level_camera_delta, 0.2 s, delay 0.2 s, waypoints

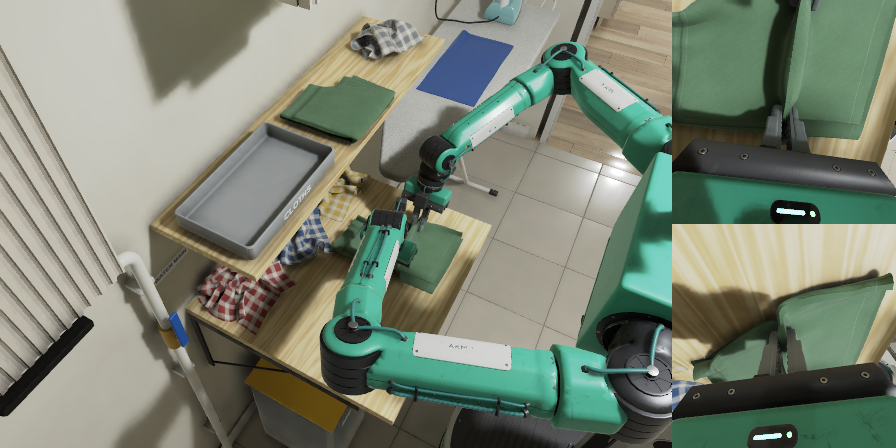R 203 1080 891, -16 95 -26, 86 0 -52, 8. L 135 1080 779, 16 95 26, 86 0 -52, 7. Base. Camera 1110, -1 77 64, 100 1 0

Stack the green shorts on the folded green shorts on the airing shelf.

R502475501500500500496 L503475499500499500498 B500500500
